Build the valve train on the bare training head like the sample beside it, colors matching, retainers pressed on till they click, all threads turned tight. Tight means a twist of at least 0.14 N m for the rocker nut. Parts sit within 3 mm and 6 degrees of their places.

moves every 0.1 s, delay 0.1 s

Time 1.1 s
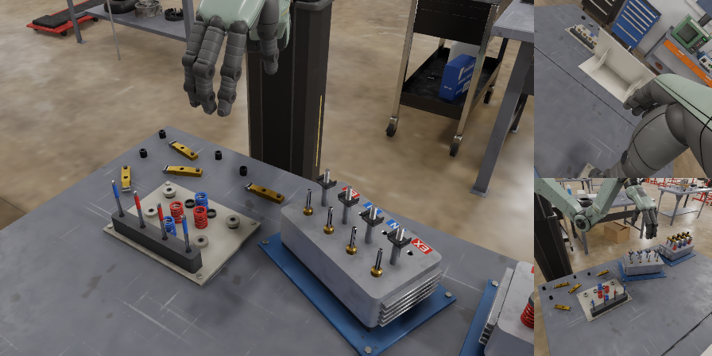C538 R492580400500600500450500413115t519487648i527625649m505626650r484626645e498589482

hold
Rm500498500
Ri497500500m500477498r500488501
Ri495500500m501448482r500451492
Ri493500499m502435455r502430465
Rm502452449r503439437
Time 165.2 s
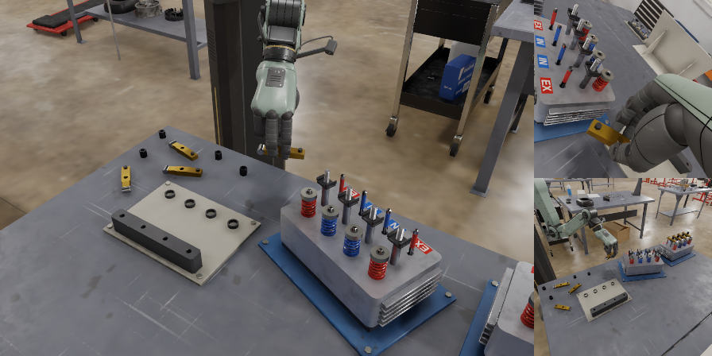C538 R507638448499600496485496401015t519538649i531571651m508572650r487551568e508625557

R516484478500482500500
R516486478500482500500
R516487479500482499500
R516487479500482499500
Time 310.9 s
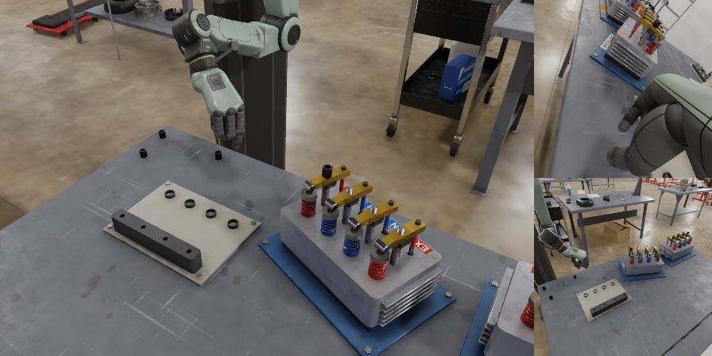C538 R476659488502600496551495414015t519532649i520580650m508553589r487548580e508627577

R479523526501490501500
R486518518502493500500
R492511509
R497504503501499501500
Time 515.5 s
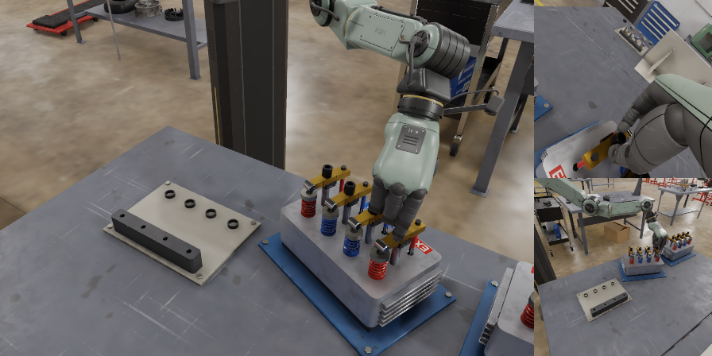C538 R551632385497600499459498409009t519536649i521576650m508553583r487549574e535581497

R500501500500483500500r500500503
R500500500500482500500m499500503r500500503
R499500500500483500500r500500502
R499500500501483500500m500501502
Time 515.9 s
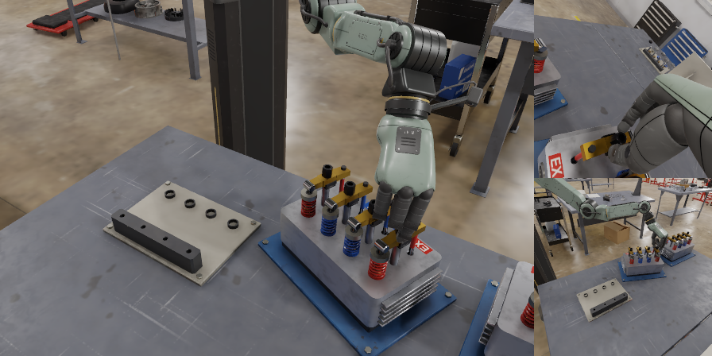C538 R551632384497600498484498401009t519536649i521577650m508551587r487549578e530586499

R500499500501482500500
R500500500500483500500m500501501
R500500500500484500500
R499500500501484500500
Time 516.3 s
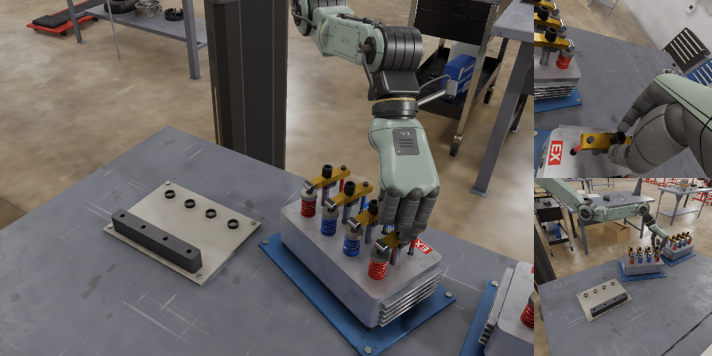C538 R551632385497600498511498401009t519536649i521577650m508552589r487549579e526587498

R500500500501484499500
R500500500500484499500
R500499500500487500500
R500500501500493500500
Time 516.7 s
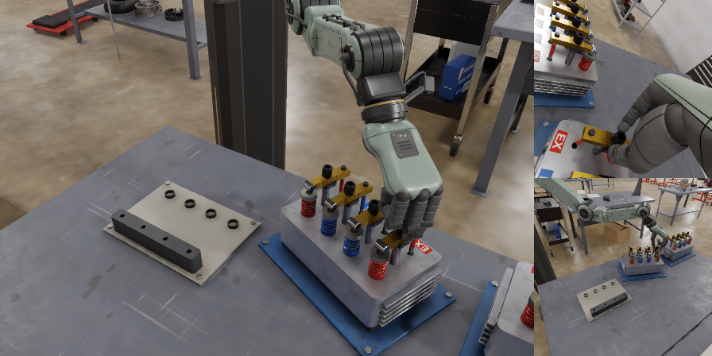C538 R551632384497600498535499406009t519536649i521577650m508552589r487549579e523585496

hold
hold
hold
R500500500
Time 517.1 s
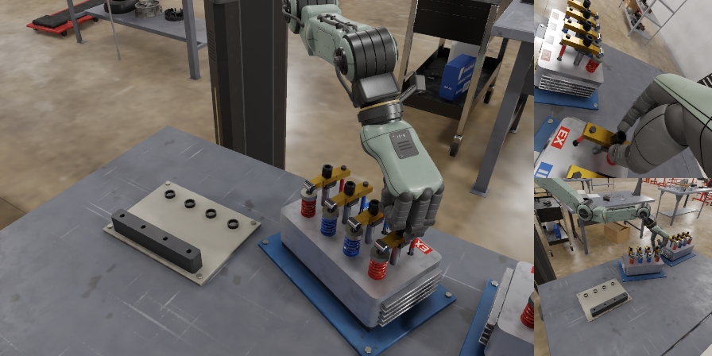C538 R551632385498600498541499409009t519536649i521577650m508552589r487549579e522585496

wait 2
Rt500504500i500497500
Rt500505500i501495500
Rt500505500i501495500
Rt500505500i501494500
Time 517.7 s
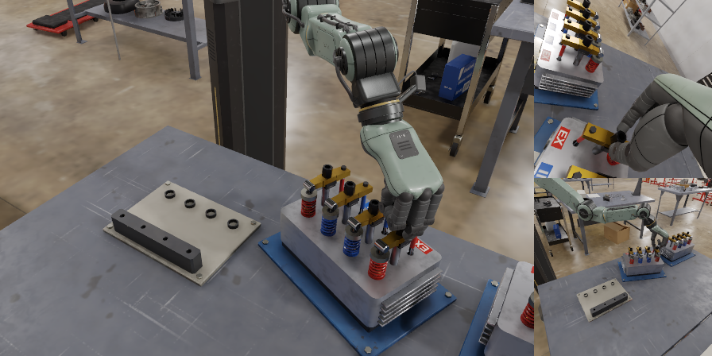C538 R551632385498600498541499409005t520539649i521574650m508552589r487549579e522585496

Rt500503499i500497499
R500501500t501507498i501493498m500500498r500500498
R500502500t501511496i502489496m500500496r500500496
R500502500
Rt501512496i502488496m500500496r500500497
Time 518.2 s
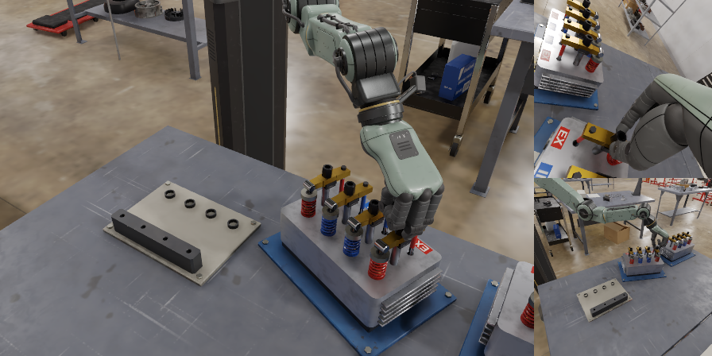C538 R551632385498600498541499409002t520541649i522572650m508553587r487549576e522585496

Rm500500496r500500497
R500502501t501512497m500500496r500500497
Rm500500496r500501497
R500502500m500500496r500501497
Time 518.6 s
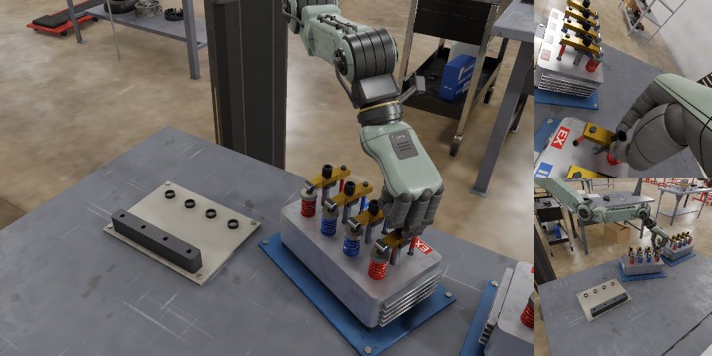C538 R551632385498600497541499409002t520541648i522572650m508553582r487549573e522585496

hold
Rm500500497r500501497
R500503500
Rm500501497r500501498
hold
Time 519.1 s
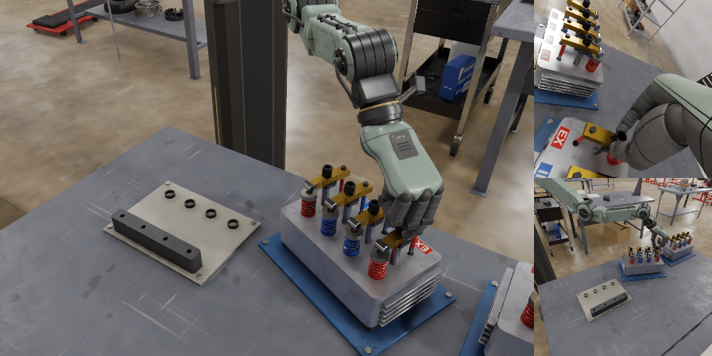C538 R551632384498600497541499409002t520541649i522572650m508553578r487550569e522585496

R500502500
Rr500501499
hold
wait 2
R500503500501503500500
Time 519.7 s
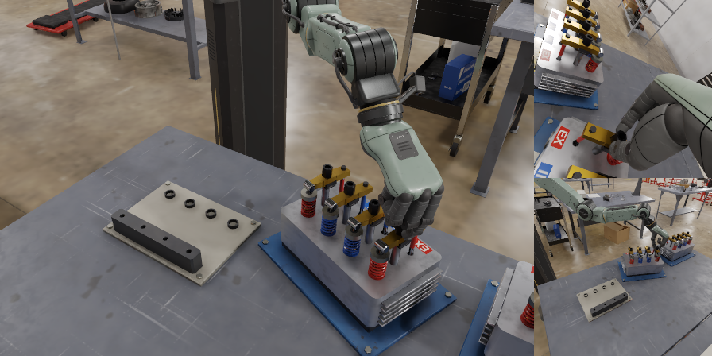C538 R551632385498600498541499409003t519541649i522572650m508554576r487552567e522585496

R500502500500509500500
R500502501500513500500
R500503501500514500500
R500502500500515500500
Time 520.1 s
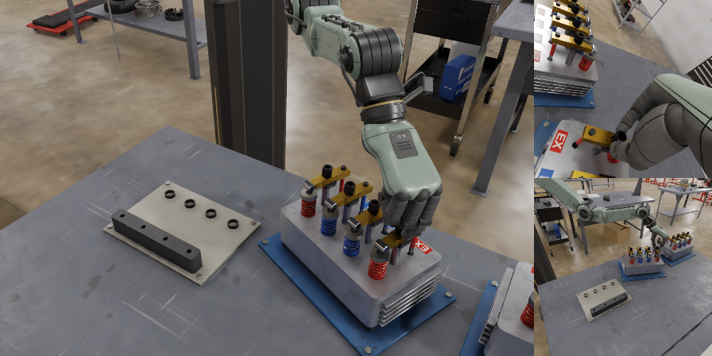C538 R551632385498600498530499405003t519541649i522572650m508554576r487552567e523586497

R500502500500515500500
R500502500500515500500
R500502500500515500500
R499503500500514500500
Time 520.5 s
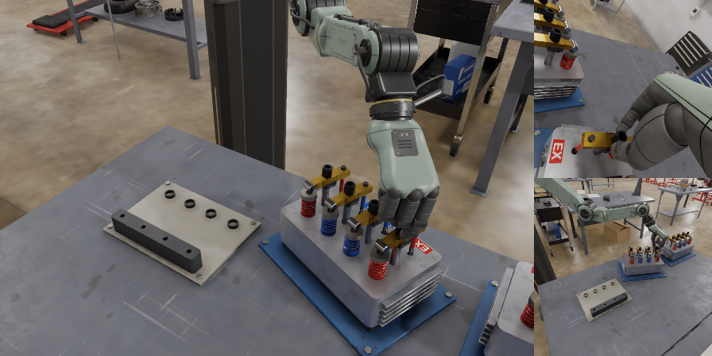C538 R551632385498600498508498400003t517541648i522572650m508554576r487552567e527587498

R500502500499514500500
R500502500500515501500t505512497
R499503500500515501500
R499502500500515500500
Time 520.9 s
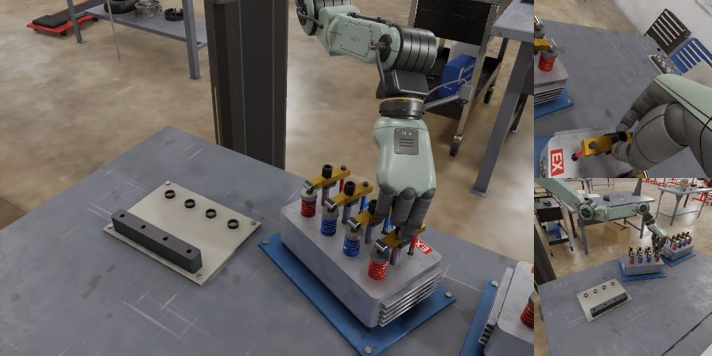C538 R552633385498600498487498401002t516541648i522572650m508554576r487552567e530586499

R500502500500515500500t508512497
R500502499500515500500
R500502500500512500500
R500502500500507500500t511513497i500490497
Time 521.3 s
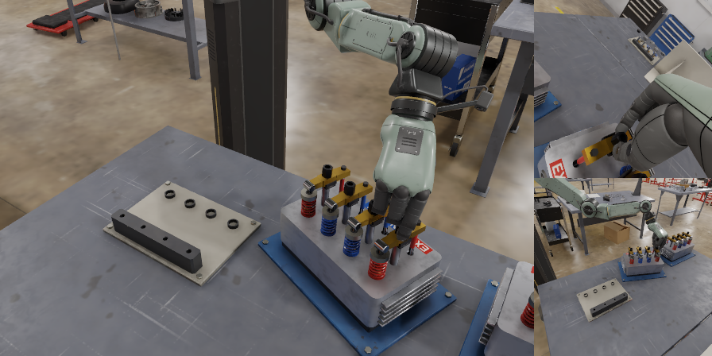C538 R552632384498600498465498406003t514540648i523571650m508554576r487552567e534583497

hold
hold
R503503499
Rt505507498i501495498
